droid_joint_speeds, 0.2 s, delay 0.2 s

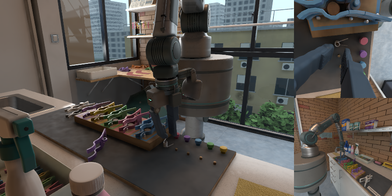R joints -14 49 114 10 22 -62, 473 127 66, -10 4 -99, -91 39 11, 22. Torso joints 411. Base. Camera 967 414 347, -76 -58 -28, -60 80 -3

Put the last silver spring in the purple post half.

[0.02, 0.13, -0.07, 0.02, -0.06, -0.05, 0.76, 0.000, 0.000, 0.000, 0.00]
